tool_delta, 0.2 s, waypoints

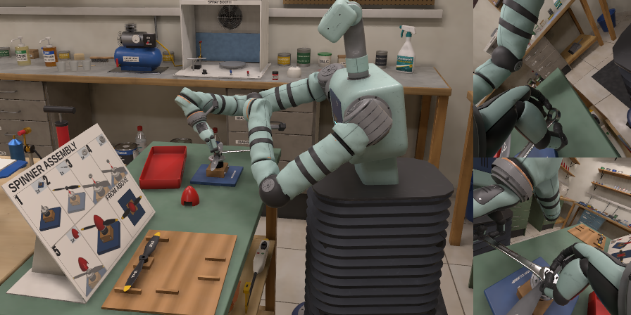R -70 597 1563, 40 92 5, 14 -1 -99, 1, tips 16 29 88, 16 49 90, 5 38 53. L 74 610 1593, 0 100 1, -2 1 -100, 18, tips 14 -18 90, 14 -60 92, 5 -37 62. Base. Camera 683, 0 36 93, 100 1 0

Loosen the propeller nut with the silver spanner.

R496500508501501500499t499505500i500496499m500500500 L501510499500500505499t500499500i500501500m500500500 B500500500
